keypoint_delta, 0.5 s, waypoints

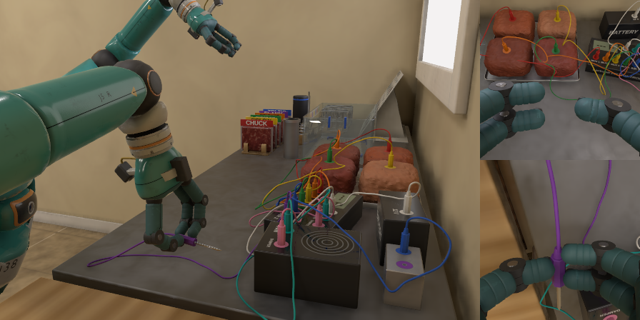R -85 268 538, 23 97 8, 43 -18 89, 5, tips 0 -13 129, 12 9 130, -12 10 130. L -18 -3 1048, 69 66 -28, -38 0 -92, 22, tips 0 20 130, 12 -20 131, -12 -19 130. Base. Camera 346, 0 26 97, 100 1 0

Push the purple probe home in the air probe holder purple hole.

R562424445499482595507473571t500515490i500489494m500487492 L500500500502500504499500496t500500500i500500499m500500500 B500500500
